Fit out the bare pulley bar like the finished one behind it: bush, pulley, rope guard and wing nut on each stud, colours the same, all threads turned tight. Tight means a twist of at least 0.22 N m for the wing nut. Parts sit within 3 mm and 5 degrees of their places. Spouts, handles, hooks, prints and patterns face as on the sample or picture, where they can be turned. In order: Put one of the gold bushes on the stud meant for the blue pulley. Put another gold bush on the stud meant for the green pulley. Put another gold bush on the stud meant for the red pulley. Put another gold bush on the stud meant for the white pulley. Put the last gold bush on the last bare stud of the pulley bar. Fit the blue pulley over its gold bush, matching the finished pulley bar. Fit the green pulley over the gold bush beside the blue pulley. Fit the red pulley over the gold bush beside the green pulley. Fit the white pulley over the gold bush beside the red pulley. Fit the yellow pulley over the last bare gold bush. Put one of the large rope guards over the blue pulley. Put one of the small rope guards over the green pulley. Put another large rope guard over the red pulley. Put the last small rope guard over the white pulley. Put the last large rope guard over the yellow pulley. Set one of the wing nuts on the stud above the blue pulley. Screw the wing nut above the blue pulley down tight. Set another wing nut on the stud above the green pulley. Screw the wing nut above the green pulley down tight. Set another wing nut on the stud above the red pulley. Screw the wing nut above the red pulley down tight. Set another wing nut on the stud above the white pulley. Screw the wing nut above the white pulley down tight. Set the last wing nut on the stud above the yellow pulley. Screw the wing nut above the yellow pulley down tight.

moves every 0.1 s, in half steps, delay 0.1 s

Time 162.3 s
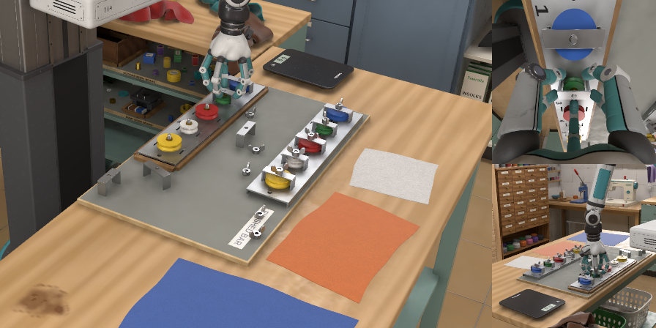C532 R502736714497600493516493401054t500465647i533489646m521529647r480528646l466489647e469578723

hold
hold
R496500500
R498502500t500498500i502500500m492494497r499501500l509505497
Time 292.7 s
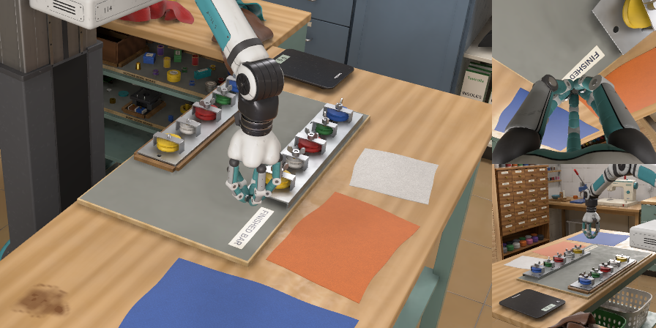C532 R515727590501600500583500445013t500488645i512495645m510512646r490513646l488494645e463616664

R460492595500466500500t500507496i490505494m490489492r509487491l509508494
R458498599500464502500
R456498599502464502500m489489491r510486490l510508493
R456498597502464502500
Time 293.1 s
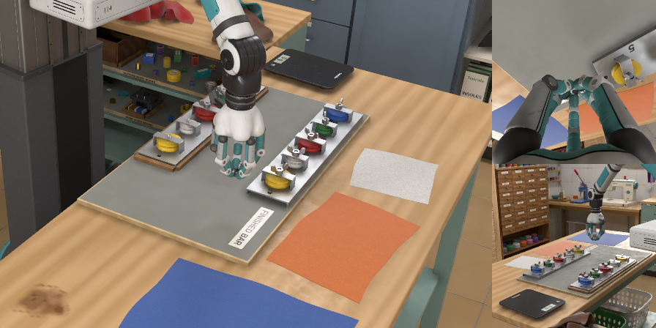C532 R506726610500600500595500468013t500488645i511495645m509512646r490513646l488494645e459598673

R458498597502464500500i490504494
R458498597502464500500l510509493
R458498597500466500500
R458498597500466500500
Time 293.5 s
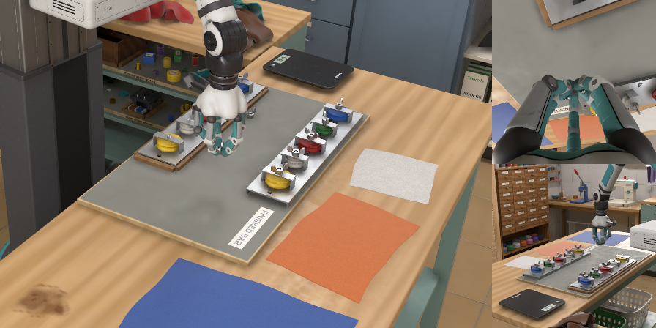C532 R498726631501600500600499494013t500488645i511495645m509512646r490513646l488494645e455586682

R458498597500464502500
R458498595502464502500
R458498597502464500500
R458500595502464500500
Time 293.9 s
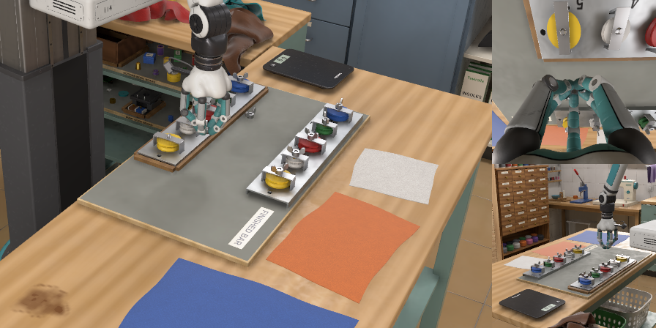C532 R489726651500600500598500521013t500488645i511495645m509512646r490513646l488494645e451577692

R460502593500466500500
R461506587500468500500
R469512570502474500500
R480518542502482500500
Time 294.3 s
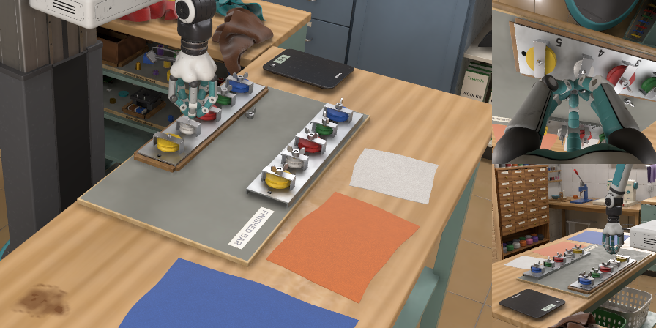C532 R482728670500600500590500543013t500488645i511495645m509512646r490513646l488494645e449573699

R490518519500490500500
R495510507
Ri491504495r511486490l509510494
R498498498502500500500
